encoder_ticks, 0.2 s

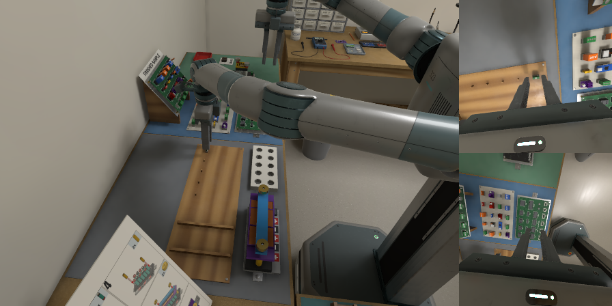R joints 106 54 -87 108 -77 101 -39, 557 -318 234, 1 1 -100, -100 -7 -1, 28. L joints 94 0 -107 55 -77 79 -124, 730 -38 43, 0 0 -100, 5 -100 0, 33. Torso joints 654. Base. Camera 539 695 669, 11 -74 -67, -98 -17 3
3249,2665,1058,3274,1176,3202,1608,28,3117,2047,834,2668,1170,2943,635,33,654,0,0,2048

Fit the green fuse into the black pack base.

3249,2665,1058,3273,1176,3202,1608,28,3104,2045,829,2667,1164,2933,642,33,654,0,0,2048
